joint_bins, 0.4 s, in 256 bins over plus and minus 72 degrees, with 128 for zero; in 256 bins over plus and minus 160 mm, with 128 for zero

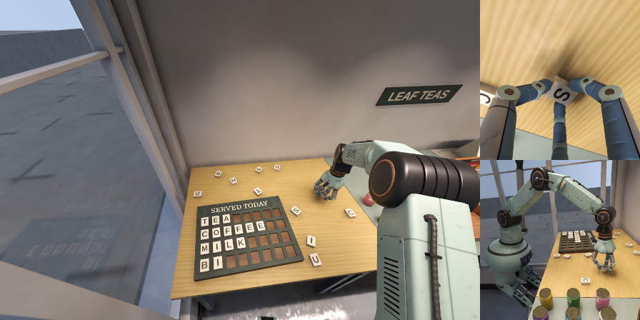R joints 12 42 73 3 54 -27, 575 -129 35, 1 0 -100, 97 23 1, 30, tips 0 -22 146, 20 11 146, -21 12 146. Torso joints 173. Base. Camera 63 220 671, 74 9 -66, 12 -99 0

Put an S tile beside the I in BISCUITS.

121 110 152 127 122 135 28 128 128 128 128 128 128 128 128 128 128 128 128 128
